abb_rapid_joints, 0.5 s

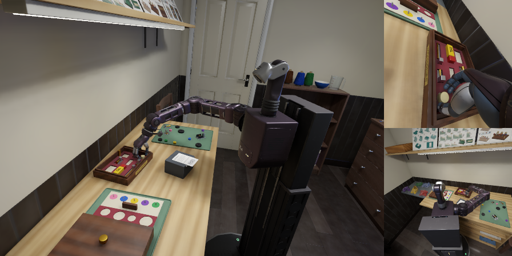R joints 83 60 -97 84 87 -48 2, 551 -295 33, -14 -5 -99, 91 39 -14, 29, tips 13 19 104, 20 61 105, 5 60 105, -9 35 54, -18 33 49. Torso joints 651. Base. Camera 566 743 669, -24 -88 -41, -97 22 8
MoveAbsJ [82.6,59.7,-96.6,84.0,86.9,-48.0,1.7], vmax, fine, tool0;
g_MoveTo 29.1;
Set_thumb [12.8,18.5,104.1];
Set_index [19.7,60.6,104.8];
Set_middle [5.5,59.8,105.3];
Set_ring [-8.6,35.1,54.3];
Set_little [-17.7,32.5,48.9];
Set_torso [651.3];
Set_base [0.0,0.0,0.0];

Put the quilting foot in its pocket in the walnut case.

MoveAbsJ [86.1,61.0,-94.7,85.9,87.9,-53.2,2.0], vmax, fine, tool0;
g_MoveTo 29.0;
Set_thumb [12.8,18.4,104.1];
Set_index [19.7,59.4,105.8];
Set_ring [-8.7,34.1,55.0];
Set_little [-17.7,32.5,49.9];
Set_base [0.0,0.2,0.0];
